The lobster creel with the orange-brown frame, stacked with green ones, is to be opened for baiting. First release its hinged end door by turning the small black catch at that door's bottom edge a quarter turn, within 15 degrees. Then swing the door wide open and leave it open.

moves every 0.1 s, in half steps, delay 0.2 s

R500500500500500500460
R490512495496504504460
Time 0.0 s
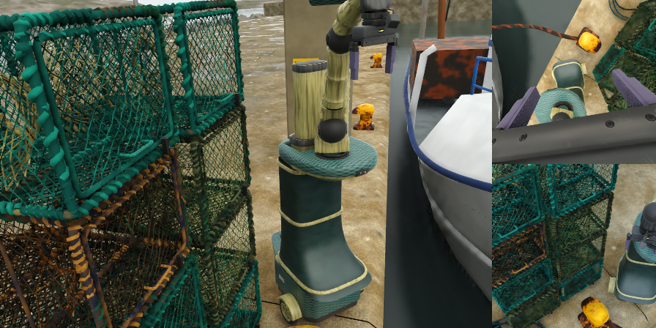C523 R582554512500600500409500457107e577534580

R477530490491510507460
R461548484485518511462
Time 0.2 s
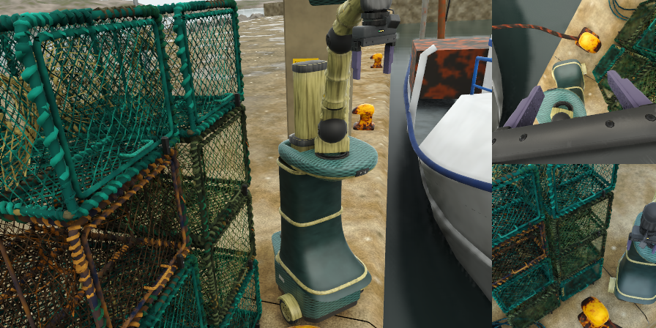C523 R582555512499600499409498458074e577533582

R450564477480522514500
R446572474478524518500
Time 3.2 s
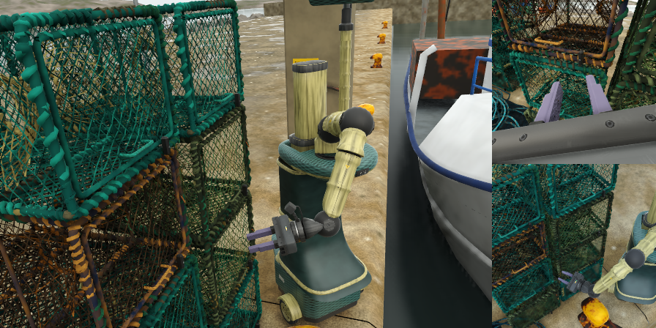C523 R486665482401514498495478597036e574596523

R421542504478524518500
R427528507480522514500
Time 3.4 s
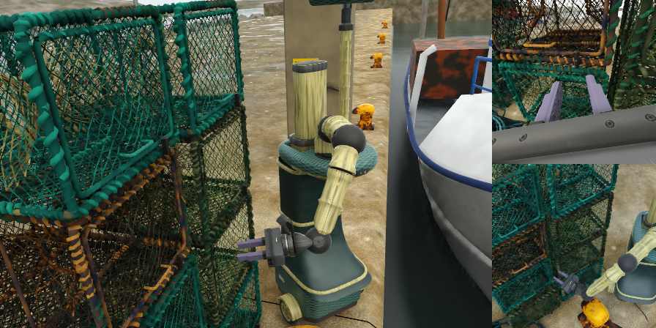C523 R477671482401508507506486599036e567608521

R437516510483518512500
R459504508489510509500
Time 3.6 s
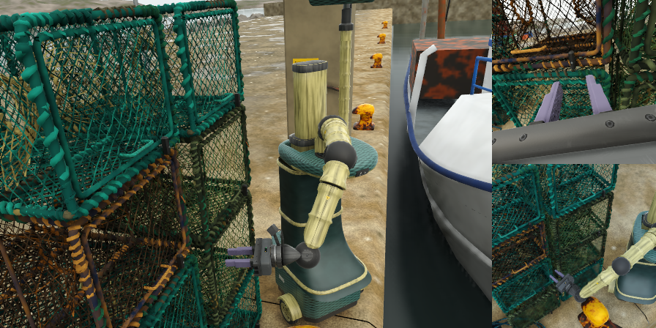C523 R467675483401502517517496598036e560619521

R483500504
R498498500
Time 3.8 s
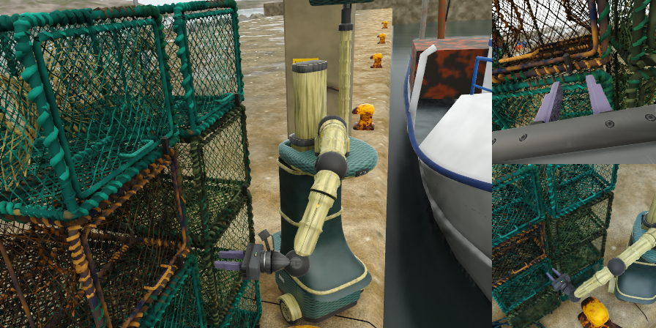C523 R464676484402500520520500598036e556625522

R500500500500500500500
R500500500
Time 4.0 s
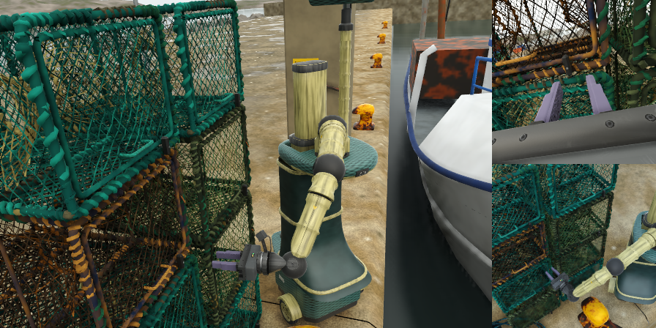C523 R464675484402500520520500598036e556625522

R500500500500500500490
R482500500
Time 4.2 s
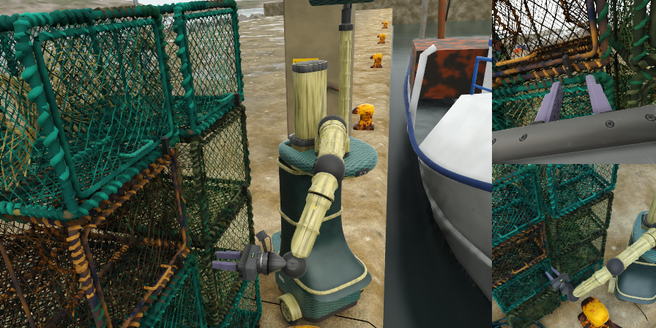C523 R464676484402500520520500598036e556625522

R454502501
R427504505
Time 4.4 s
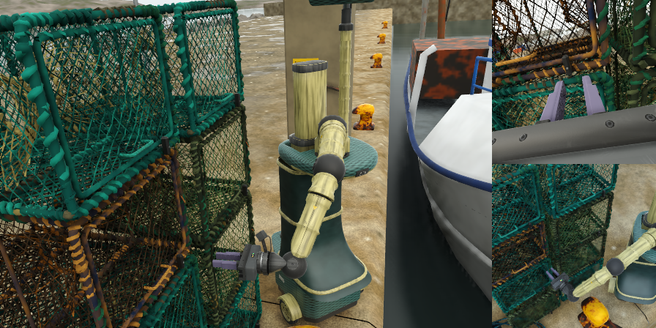C523 R462676484402500520520500598026e555626522

R417506504
R423506502
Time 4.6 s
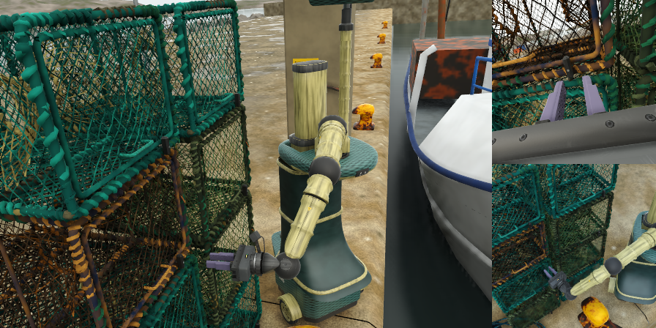C523 R455676484402500520520500598026e549629523

R436504501
R454502501
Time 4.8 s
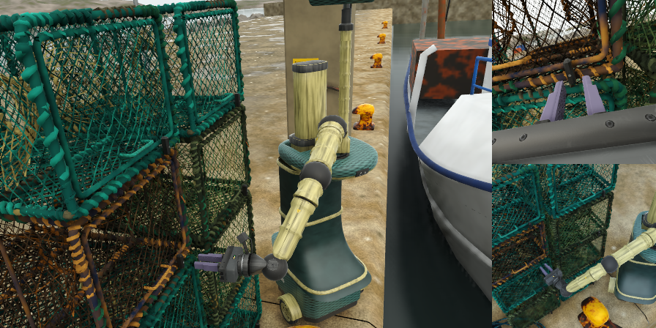C523 R444677484402500520520500598026e542635526

R468502501
R482500500
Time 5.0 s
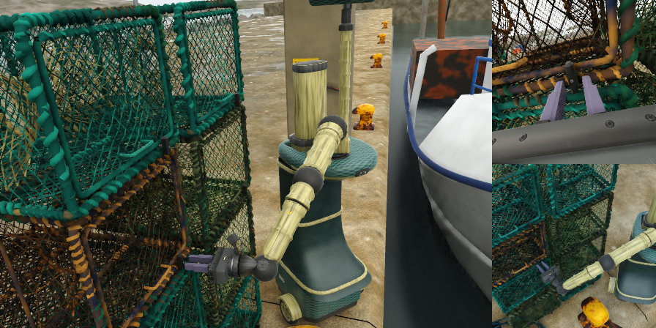C523 R440677485402500520520500598026e538639529

hold
hold
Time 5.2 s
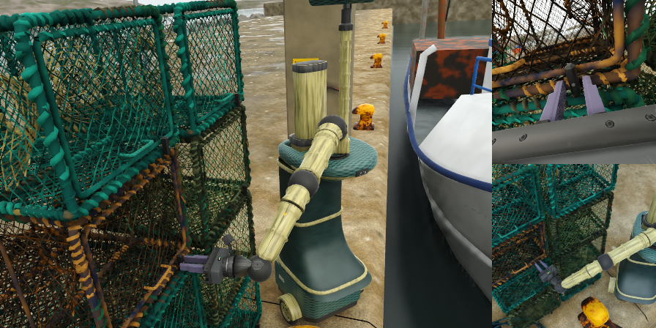C523 R438677485402500520520500598026e536642530

hold
hold
R500500500500500500474
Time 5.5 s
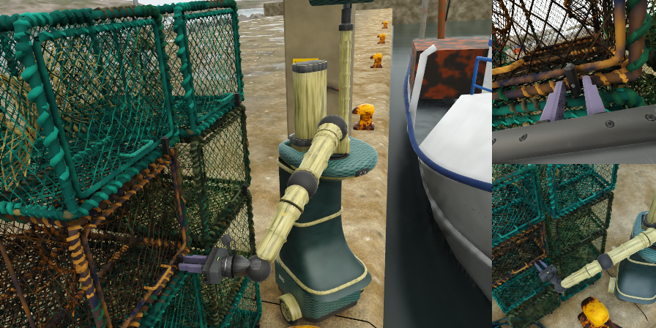C523 R438677485402500520520500598026e536642530

hold
hold
hold
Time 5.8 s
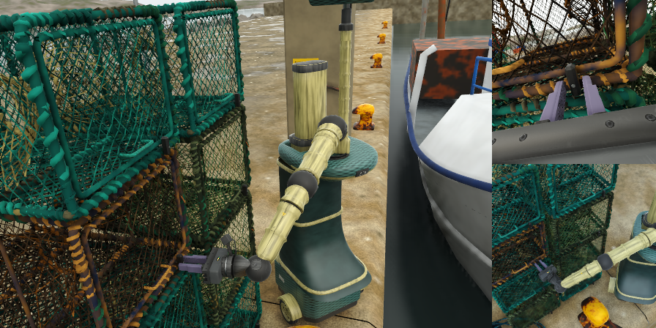C523 R438677485402500520520500598014e536642530

R500500500508500499500
R500500500539500492500
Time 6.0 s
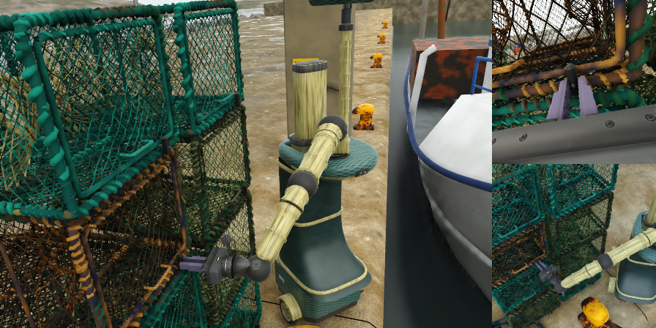C523 R438677485402500520520500598014e536642530

R500500500572500485500
R500500500594498481500
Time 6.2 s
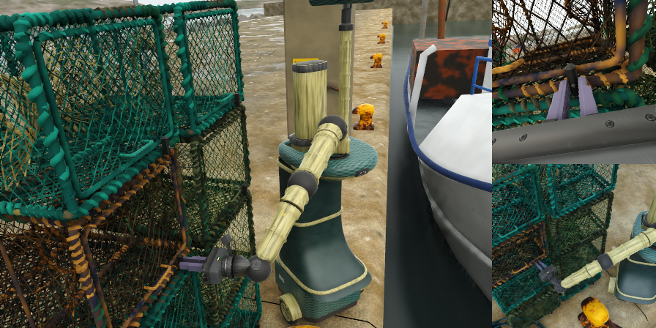C523 R438677485402500520520494598014e536642531

R500500500607498479500
R500500498611498477500
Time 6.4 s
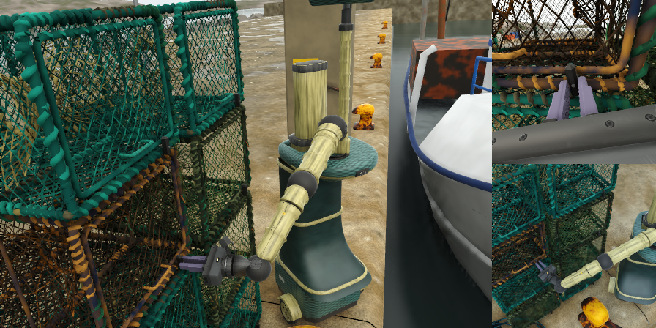C523 R438677485402500521519463591014e536642530

R498500498609500477500
R498500498607500479500
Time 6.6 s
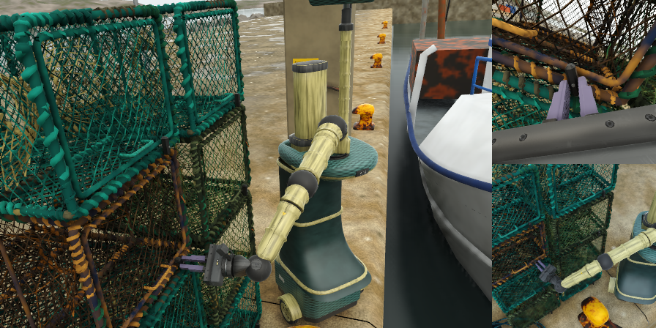C523 R438677485402500520514429569014e536641530

R498500498597498480500
R498502498560498488500
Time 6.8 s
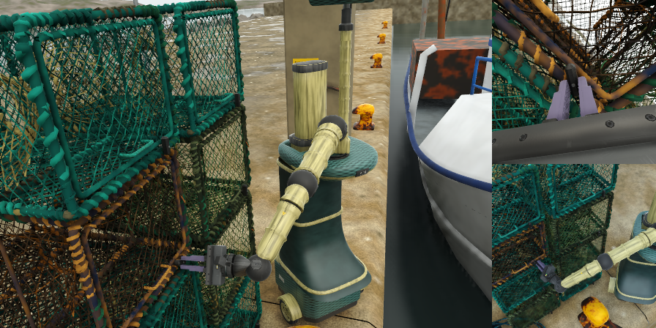C523 R438677485402500521506404526014e535642531

hold
hold
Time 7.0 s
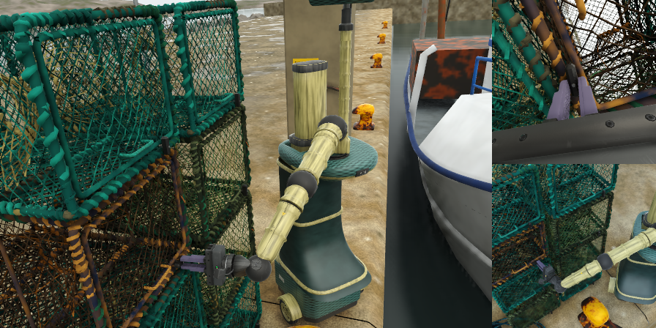C523 R438677485402500521501400504014e536642530

R498502498500498500520
R500500498
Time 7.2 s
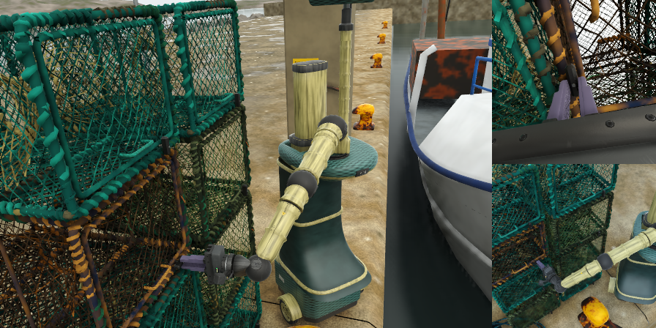C523 R438677485402500521500400500014e536642531

R504498498e500484498
R517498492
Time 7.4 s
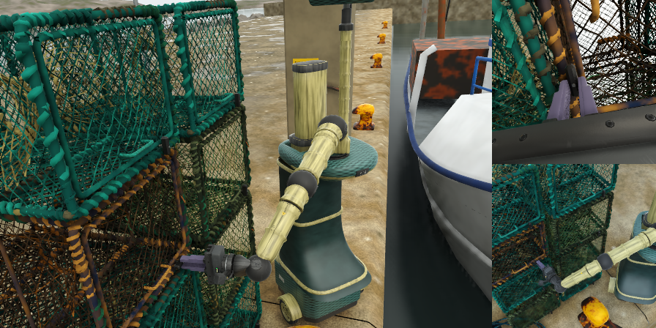C523 R438677485402500520500400500034e536641530

R526494481500496498500
R528486465498484498500
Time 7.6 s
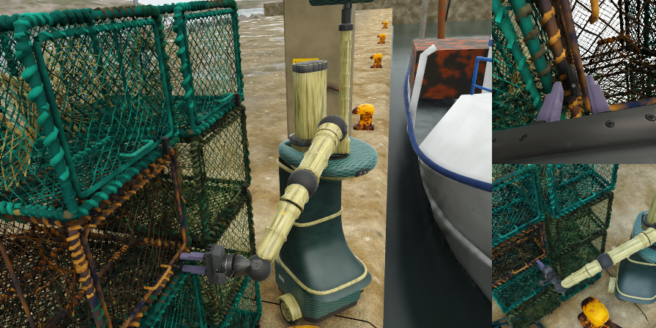C523 R440677484402500520500400500034e536640530

R521478454496472498500
R509478453496468496500
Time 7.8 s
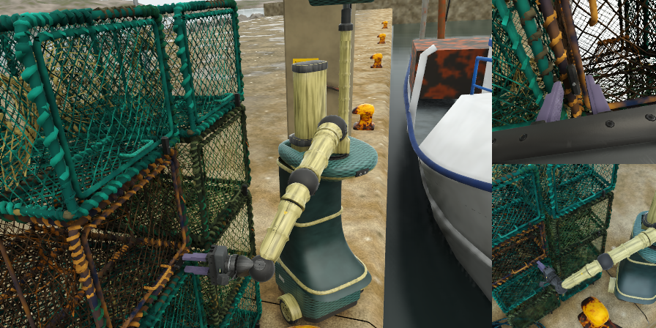C523 R442676482401500517500400500034e539635528

R500480458497466494500
R494480459496466496500
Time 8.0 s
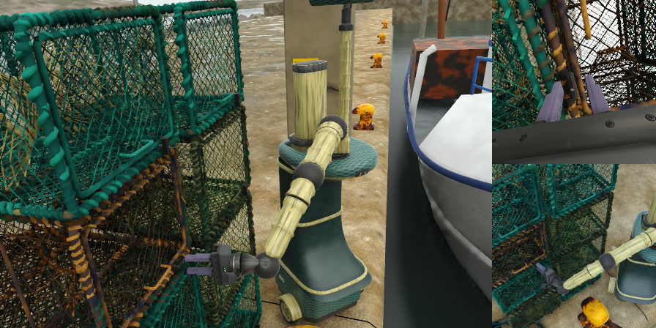C523 R444673475400502503498400501034e542628526

R488480461496466496500
R480482456496466496500
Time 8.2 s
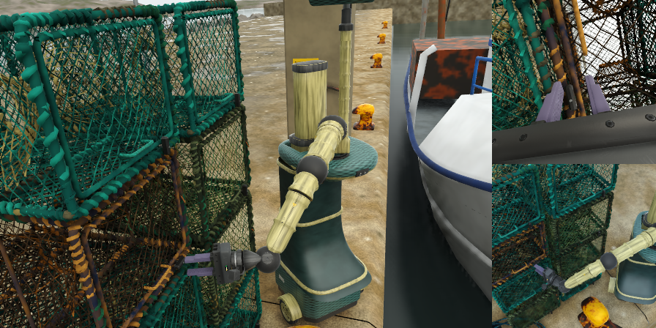C523 R444671471401504490496400502034e544623525

R472480457496468496500
R462482462498476496500
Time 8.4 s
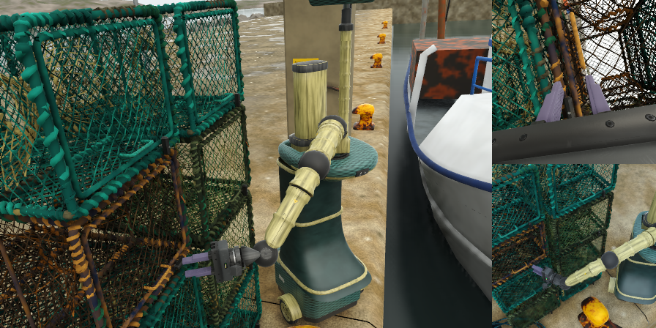C523 R442670468402505480494400503034e544621525

R457484469500486498500
R460492480
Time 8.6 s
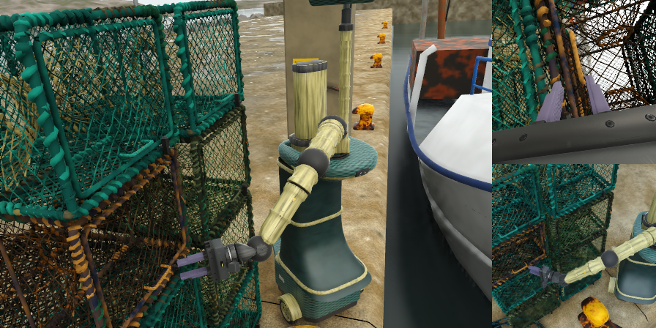C523 R439668463405507470492400503034e541621526

R471498487
R484498494
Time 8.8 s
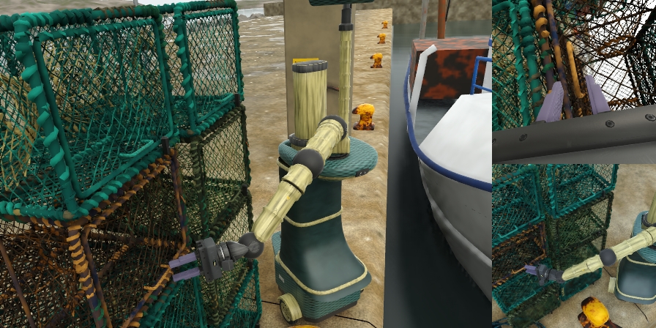C523 R434666460406507466491400503034e537624528

hold
hold
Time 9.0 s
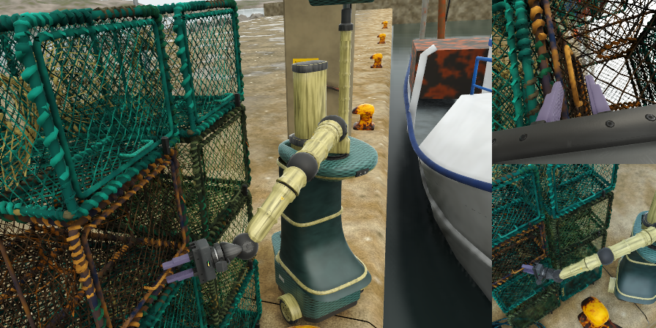C523 R431666459406507466491400503034e535626529

hold
R500500500
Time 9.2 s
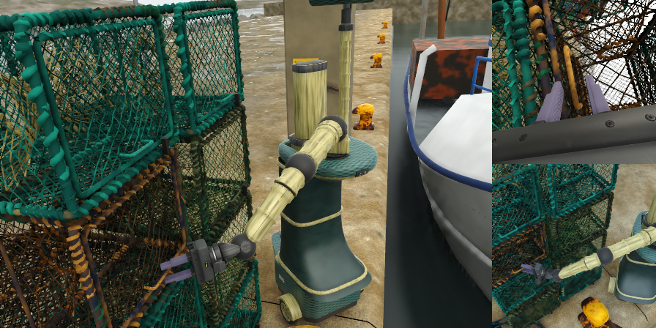C523 R431666459406507466491400503034e534626529

R500502500e494496501
Re491498505
Re491500505
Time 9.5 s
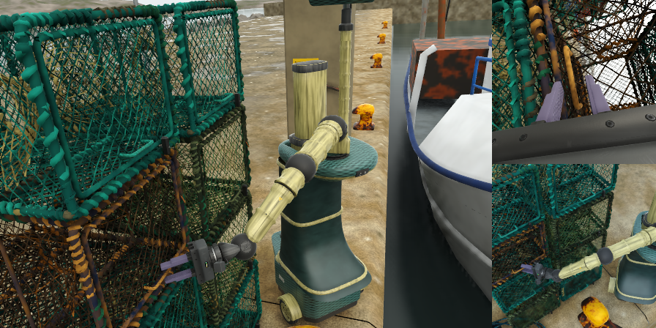C523 R431667459406507466491400503034e534626530

Re493502505
Re493500507
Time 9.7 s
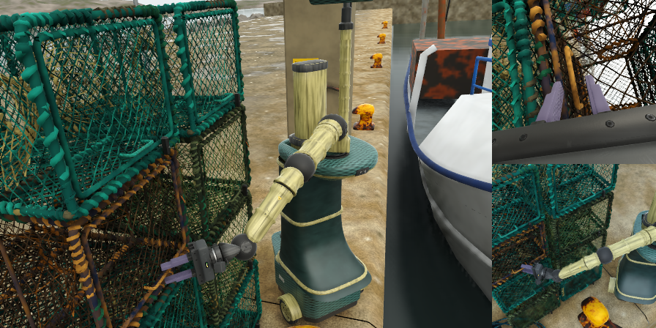C523 R431666459406507466491400503034e533626530

Re493502507
R500500500e493502509
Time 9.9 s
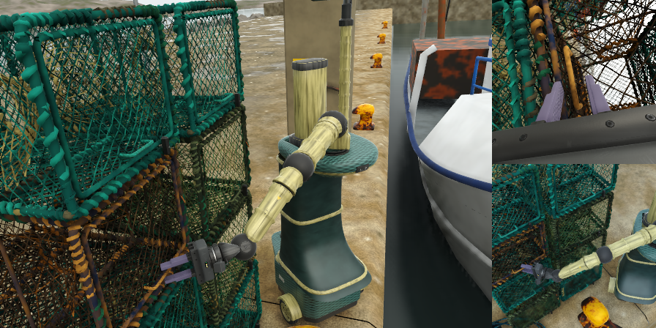C523 R431667459406507466491400503034e532626531

Re491504511
R498498500e495504510
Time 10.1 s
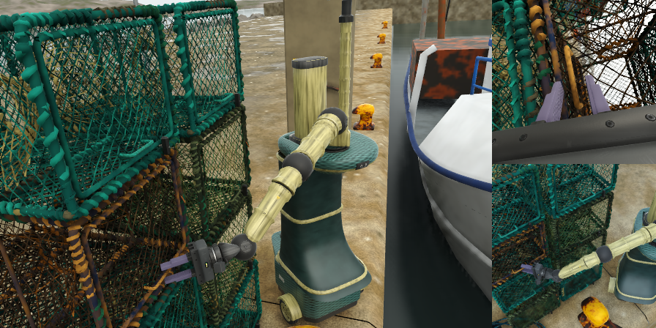C523 R431667459406507466491400503034e532626532

Re497504506
Re500500504
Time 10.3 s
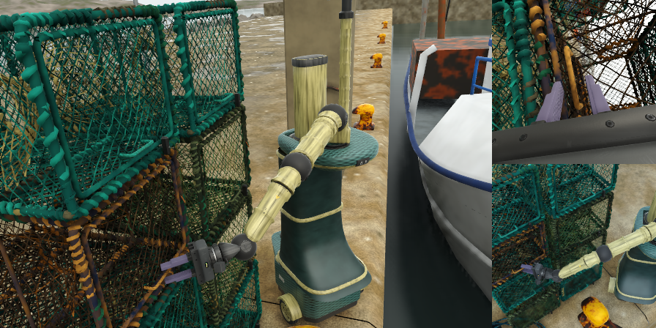C523 R431667459406507466491400503034e531626533

hold
hold
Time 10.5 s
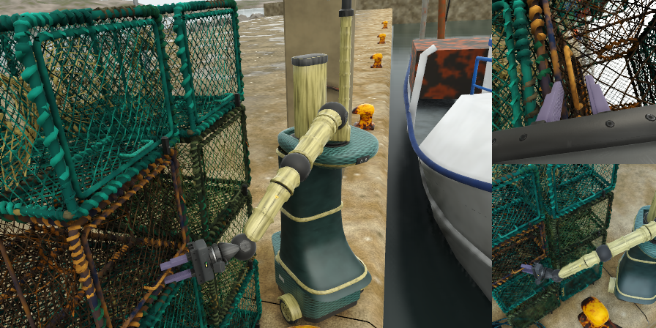C523 R431667459406507466491400503034e530627533

R500500500500500500466
hold
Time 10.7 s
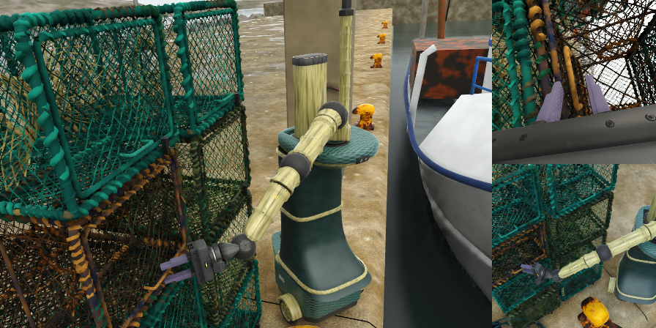C523 R431667459406507466491400503034e530627533

hold
hold
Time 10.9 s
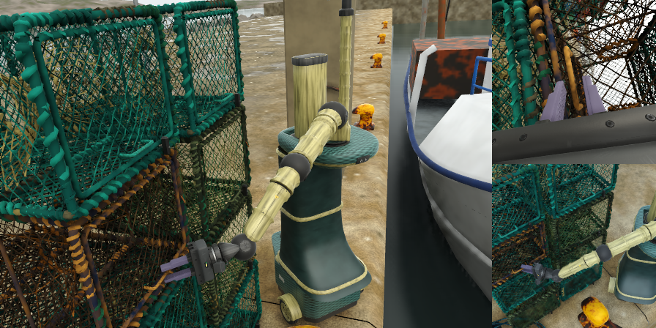C523 R431667459406507466491400503008e530627533

hold
R510496497498500496500
R525496492497500492500
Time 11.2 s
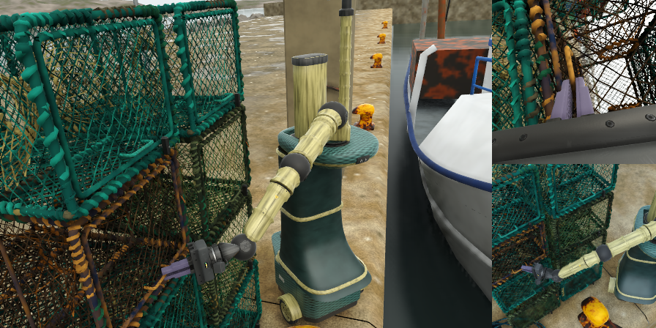C523 R431667459406507466491400502008e530627533

R546492487493500487500
R562488480492500483500
